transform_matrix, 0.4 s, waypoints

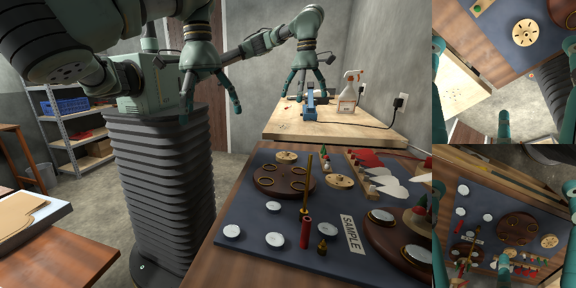R 391 -227 265, 0 0 -100, 0 100 0, 142, tips 0 -82 147, 71 41 147, -71 41 147. L 572 167 252, 0 0 -100, 0 -100 0, 142, tips 0 82 147, 71 -41 147, -71 -41 147. Base. Camera 642 -622 352, -46 82 -35, 88 47 -6
right matrix: -1.000 0.000 -0.001 0.391 0.000 1.000 0.001 -0.227 0.001 0.001 -1.000 0.265; gripper: 0.142; thumb: 0.000 -0.082 0.147; index: 0.071 0.041 0.147; middle: -0.071 0.041 0.147
left matrix: 1.000 0.001 -0.001 0.572 0.001 -1.000 0.000 0.167 -0.001 0.000 -1.000 0.252; gripper: 0.142; thumb: 0.000 0.082 0.147; index: 0.071 -0.041 0.147; middle: -0.071 -0.041 0.147
base: 0.000 0.000 0.000

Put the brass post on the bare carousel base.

right matrix: -0.994 -0.105 -0.001 0.393 -0.105 0.994 0.001 -0.224 0.001 0.001 -1.000 0.264; gripper: 0.126; thumb: 0.000 -0.070 0.147; index: 0.061 0.035 0.147; middle: -0.061 0.035 0.147
left matrix: 0.994 0.114 -0.002 0.571 0.114 -0.994 0.001 0.172 -0.002 -0.001 -1.000 0.252; gripper: 0.127; thumb: 0.000 0.070 0.147; index: 0.061 -0.035 0.147; middle: -0.061 -0.035 0.147
